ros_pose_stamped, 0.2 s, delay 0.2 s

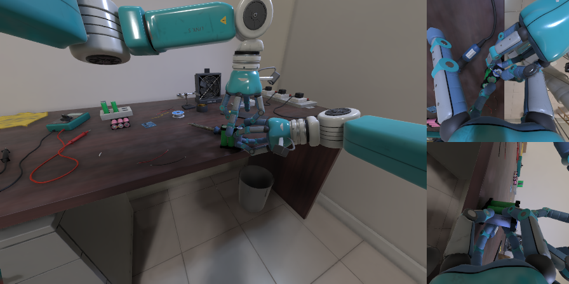R 507 171 797, -13 94 -31, 68 31 66, 24, tips 0 -18 123, 19 0 123, 0 19 123, -19 0 123. L 504 176 843, 0 1 -100, 14 -99 -1, 18, tips 0 16 112, 94 0 111, 0 -14 111, -96 0 109. Camera 155 47 991, 74 45 -49, 52 -86 0
right_pose: {position: {x: 0.5066, y: 0.1706, z: 0.7969}, orientation: {x: -0.262, y: -0.766, z: -0.524, w: 0.265}}
right_gripper: {position: 0.0235}
right_thumb: {thumb_x: 0.0000, thumb_y: -0.0179, thumb_z: 0.1232}
right_index: {index_x: 0.0189, index_y: 0.0000, index_z: 0.1233}
right_middle: {middle_x: 0.0000, middle_y: 0.0190, middle_z: 0.1230}
right_ring: {ring_x: -0.0192, ring_y: 0.0000, ring_z: 0.1231}
left_pose: {position: {x: 0.5045, y: 0.1760, z: 0.8430}, orientation: {x: -0.998, y: -0.068, z: 0.002, w: 0.003}}
left_gripper: {position: 0.0176}
left_thumb: {thumb_x: 0.0000, thumb_y: 0.0165, thumb_z: 0.1124}
left_index: {index_x: 0.0939, index_y: 0.0000, index_z: 0.1106}
left_middle: {middle_x: 0.0000, middle_y: -0.0145, middle_z: 0.1115}
left_ring: {ring_x: -0.0957, ring_y: 0.0000, ring_z: 0.1091}

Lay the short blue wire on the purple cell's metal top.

right_pose: {position: {x: 0.5065, y: 0.1706, z: 0.7971}, orientation: {x: -0.262, y: -0.766, z: -0.524, w: 0.265}}
right_gripper: {position: 0.0086}
right_thumb: {thumb_x: 0.0000, thumb_y: -0.0127, thumb_z: 0.1212}
right_index: {index_x: 0.0129, index_y: 0.0000, index_z: 0.1208}
right_middle: {middle_x: -0.0020, middle_y: 0.0120, middle_z: 0.1200}
right_ring: {ring_x: -0.0122, ring_y: 0.0000, ring_z: 0.1201}
left_pose: {position: {x: 0.5040, y: 0.1761, z: 0.8806}, orientation: {x: -0.998, y: -0.068, z: 0.002, w: 0.003}}
left_gripper: {position: 0.0127}
left_thumb: {thumb_x: 0.0000, thumb_y: 0.0136, thumb_z: 0.1116}
left_index: {index_x: 0.0963, index_y: 0.0000, index_z: 0.1083}
left_middle: {middle_x: 0.0000, middle_y: -0.0130, middle_z: 0.1114}
left_ring: {ring_x: -0.0953, ring_y: 0.0000, ring_z: 0.1091}
